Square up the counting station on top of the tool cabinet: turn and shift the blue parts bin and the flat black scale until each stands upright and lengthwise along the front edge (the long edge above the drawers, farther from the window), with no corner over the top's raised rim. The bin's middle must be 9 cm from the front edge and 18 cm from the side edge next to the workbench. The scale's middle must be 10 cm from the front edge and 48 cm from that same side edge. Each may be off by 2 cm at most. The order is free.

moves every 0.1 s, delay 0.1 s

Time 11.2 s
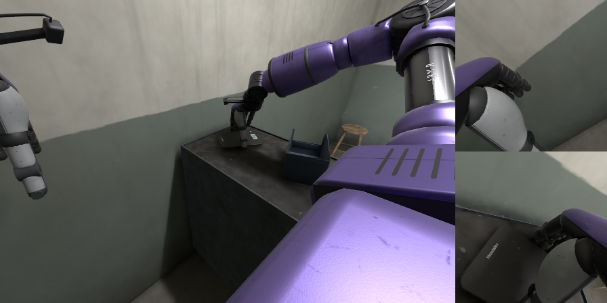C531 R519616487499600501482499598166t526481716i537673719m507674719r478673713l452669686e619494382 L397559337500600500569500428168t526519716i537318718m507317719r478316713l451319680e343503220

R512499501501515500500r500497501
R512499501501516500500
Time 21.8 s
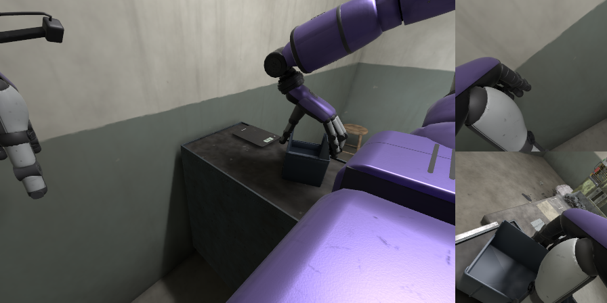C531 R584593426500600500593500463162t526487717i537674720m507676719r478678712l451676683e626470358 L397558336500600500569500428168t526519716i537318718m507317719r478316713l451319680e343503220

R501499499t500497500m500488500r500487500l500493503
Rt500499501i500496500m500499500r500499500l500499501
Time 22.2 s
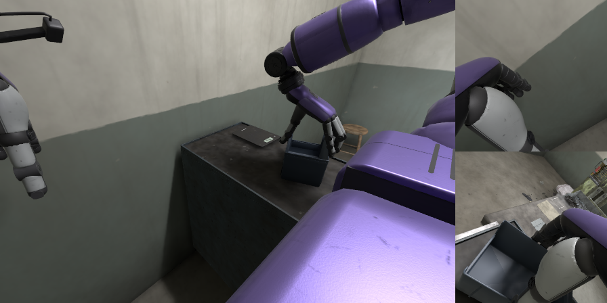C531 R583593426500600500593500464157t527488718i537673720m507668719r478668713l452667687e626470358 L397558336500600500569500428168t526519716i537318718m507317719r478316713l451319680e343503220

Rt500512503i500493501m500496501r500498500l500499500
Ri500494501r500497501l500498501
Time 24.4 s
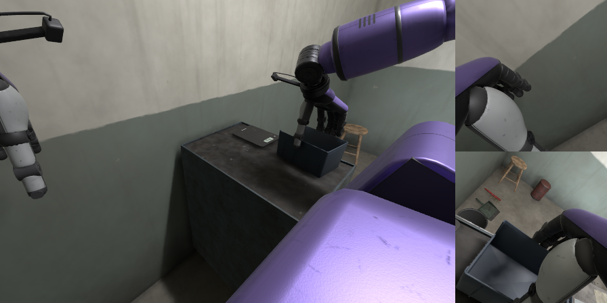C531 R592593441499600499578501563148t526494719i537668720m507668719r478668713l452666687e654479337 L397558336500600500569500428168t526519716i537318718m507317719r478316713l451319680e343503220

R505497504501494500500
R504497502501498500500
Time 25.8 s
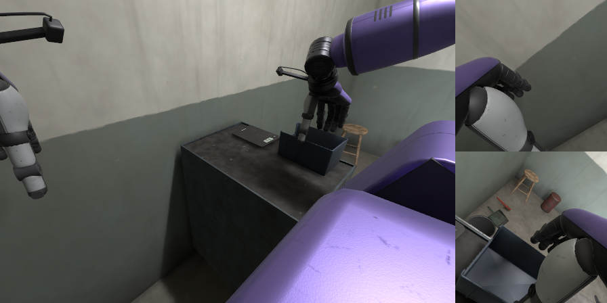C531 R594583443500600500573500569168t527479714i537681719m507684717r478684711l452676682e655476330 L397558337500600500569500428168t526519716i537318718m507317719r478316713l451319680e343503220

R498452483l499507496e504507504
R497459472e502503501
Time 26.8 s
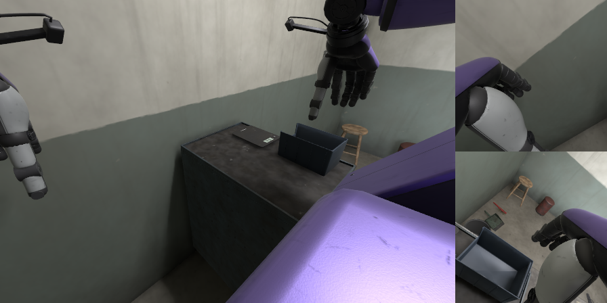C531 R591553421500600502572499569168t526476713i537685717m507689716r478689710l451686676e664479316 L397559337500600500569500428168t526519716i537318718m507317719r478316713l451319680e343503220

hold
hold
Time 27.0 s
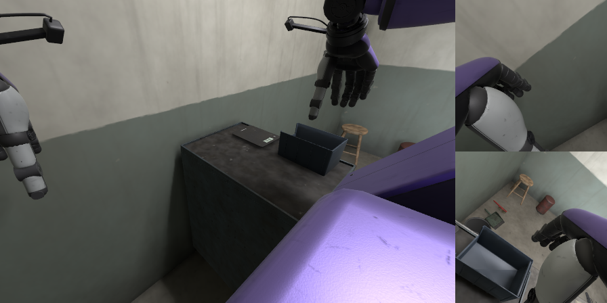C531 R590553421500600501572500569168t526476713i537685717m507689716r478689710l451686676e664479316 L397559337500600500569500428168t526519716i537318718m507317719r478316713l451319680e343503220

hold
hold
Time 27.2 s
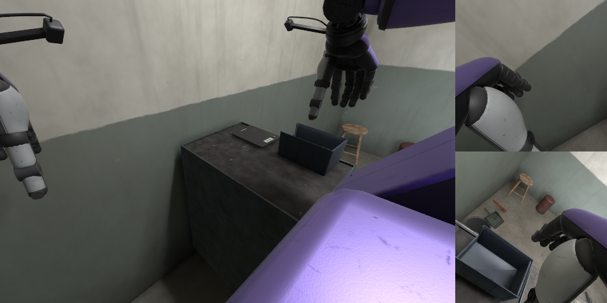C531 R591553421500600500572500569168t526476713i537685717m507689716r478689710l451686676e664479316 L397559337500600500569500428168t526519716i537318718m507317719r478316713l451319680e343503220

hold
hold
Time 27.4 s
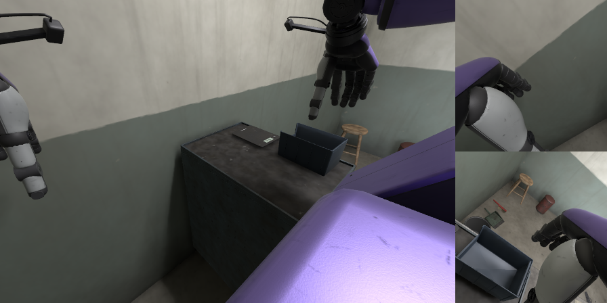C531 R590553421500600500572500569168t526476713i537685717m507689716r478689710l451686676e664479316 L397559337500600500569500428168t526519716i537318718m507317719r478316713l451319680e343503220

hold
hold
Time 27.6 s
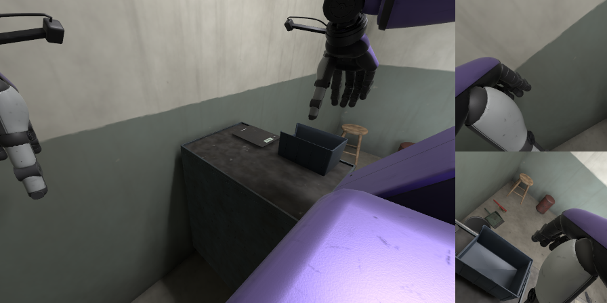C531 R590553421500600500572500569168t526476713i537685717m507689716r478689710l451686676e664479316 L397559337500600500569500428168t526519716i537318718m507317719r478316713l451319680e343503220

hold
hold
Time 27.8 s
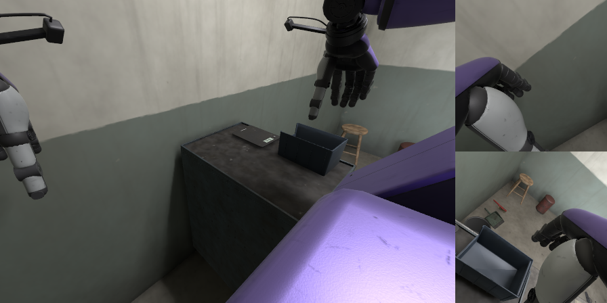C531 R590553421500600500572500569168t526476713i537685717m507689716r478689710l451686676e664479316 L397559337500600500569500428168t526519716i537318718m507317719r478316713l451319680e343503220

done
